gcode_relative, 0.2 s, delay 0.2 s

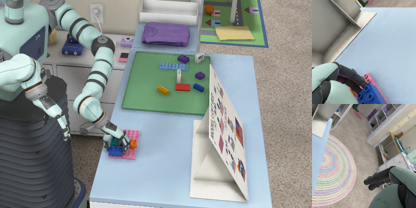R 413 -391 272, 0 0 -100, 93 -38 0, 81, tips 13 -10 103, 18 89 104, 3 90 105. L 507 -161 31, 0 1 -100, -97 -23 0, 42, tips 12 -12 104, 18 -66 105, 3 -67 105. Base. Camera 1026 -1397 1204, -23 77 -59, 95 31 3

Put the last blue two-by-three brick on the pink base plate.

T2 G91 G1 X0.9 Y0.0 Z-0.2 A0.0 B0.0 C0.0 S26.8
